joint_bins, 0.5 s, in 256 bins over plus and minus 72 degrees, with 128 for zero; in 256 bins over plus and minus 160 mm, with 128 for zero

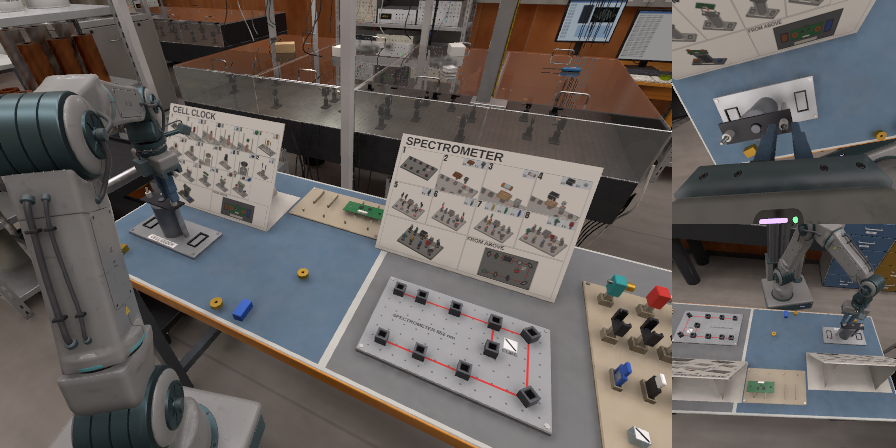R joints -21 18 5 90 -2 71 49, 513 214 149, 1 1 -100, -39 -92 -1, 21. Torso joints 425. Base. Camera -78 -333 595, 77 16 -62, 19 -98 -1

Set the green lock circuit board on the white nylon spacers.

137 122 122 129 130 133 129 48 128 128 128 128
